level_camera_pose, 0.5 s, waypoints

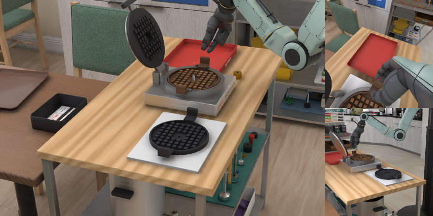R 144 776 1896, -48 83 -29, 31 47 83, 35, tips 19 29 148, 30 83 150, 9 83 150, -13 49 80. Base. Camera 1785, -1 48 88, 100 3 0
R536694724452583471531547583035t500500500i500500500m500500500r500500500 B500500500

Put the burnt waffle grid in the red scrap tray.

R535707724450582471533549581035
